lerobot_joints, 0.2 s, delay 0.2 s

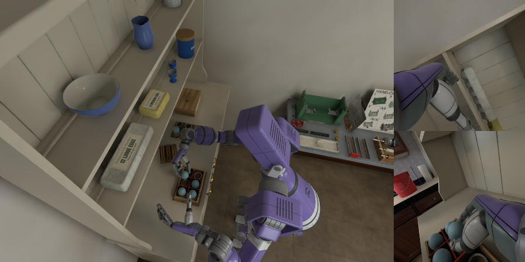R joints 66 21 -26 92 87 -79 16, 489 13 107, -52 62 -59, 77 64 0, 24, tips 15 19 124, 15 71 125, 7 45 64, -10 42 57. L joints 41 43 35 141 68 -68 109, 440 258 394, 54 -83 11, -84 -53 12, 96, tips 15 12 123, 21 -106 124, 4 -106 125, -13 -107 122. Torso joints 426. Base. Camera 294 497 1197, 14 -58 -80, -97 -24 0
{"right_j1.pos": 65.7, "right_j2.pos": 21.0, "right_j3.pos": -26.2, "right_j4.pos": 91.5, "right_j5.pos": 86.6, "right_j6.pos": -79.1, "right_j7.pos": 16.1, "right_grip.pos": 25, "right_thumb_x.pos": 14.8, "right_thumb_y.pos": 18.7, "right_thumb_z.pos": 124.1, "right_index_x.pos": 15.1, "right_index_y.pos": 71.4, "right_index_z.pos": 125.4, "right_middle_x.pos": 6.5, "right_middle_y.pos": 44.7, "right_middle_z.pos": 64.3, "right_ring_x.pos": -9.9, "right_ring_y.pos": 42.0, "right_ring_z.pos": 57.0, "left_j1.pos": 41.2, "left_j2.pos": 42.9, "left_j3.pos": 35.3, "left_j4.pos": 141.1, "left_j5.pos": 68.0, "left_j6.pos": -67.9, "left_j7.pos": 108.8, "left_grip.pos": 100, "left_thumb_x.pos": 15.0, "left_thumb_y.pos": 12.0, "left_thumb_z.pos": 123.1, "left_index_x.pos": 21.1, "left_index_y.pos": -105.6, "left_index_z.pos": 124.2, "left_middle_x.pos": 4.0, "left_middle_y.pos": -106.2, "left_middle_z.pos": 125.3, "left_ring_x.pos": -12.6, "left_ring_y.pos": -106.9, "left_ring_z.pos": 121.5, "t1.pos": 425.9, "forward.pos": 0.0, "left.pos": 0.0, "turn_left.pos": 0.0}

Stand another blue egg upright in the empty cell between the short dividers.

{"right_j1.pos": 65.9, "right_j2.pos": 19.1, "right_j3.pos": -27.8, "right_j4.pos": 89.9, "right_j5.pos": 86.7, "right_j6.pos": -79.5, "right_j7.pos": 13.7, "right_grip.pos": 10, "right_thumb_x.pos": 15.7, "right_thumb_y.pos": 26.0, "right_thumb_z.pos": 122.9, "right_index_x.pos": 15.8, "right_index_y.pos": 63.9, "right_index_z.pos": 124.3, "right_middle_x.pos": 6.5, "right_middle_y.pos": 44.7, "right_middle_z.pos": 64.2, "right_ring_x.pos": -9.9, "right_ring_y.pos": 41.6, "right_ring_z.pos": 57.8, "left_j1.pos": 41.1, "left_j2.pos": 42.9, "left_j3.pos": 35.3, "left_j4.pos": 141.1, "left_j5.pos": 68.0, "left_j6.pos": -67.9, "left_j7.pos": 108.7, "left_grip.pos": 100, "left_thumb_x.pos": 15.0, "left_thumb_y.pos": 12.0, "left_thumb_z.pos": 123.1, "left_index_x.pos": 21.1, "left_index_y.pos": -105.6, "left_index_z.pos": 124.2, "left_middle_x.pos": 4.0, "left_middle_y.pos": -106.2, "left_middle_z.pos": 125.3, "left_ring_x.pos": -12.6, "left_ring_y.pos": -106.9, "left_ring_z.pos": 121.5, "t1.pos": 425.9, "forward.pos": -0.1, "left.pos": -0.2, "turn_left.pos": 0.0}
